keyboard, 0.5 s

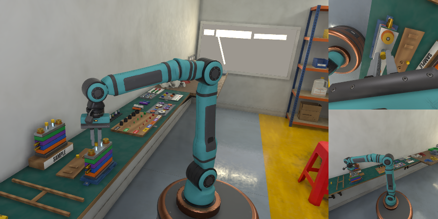R -253 487 953, 0 100 0, -98 0 -21, 14. Base. Camera 1442, 2 32 95, 100 -6 0

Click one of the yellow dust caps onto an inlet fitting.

> f8 x14
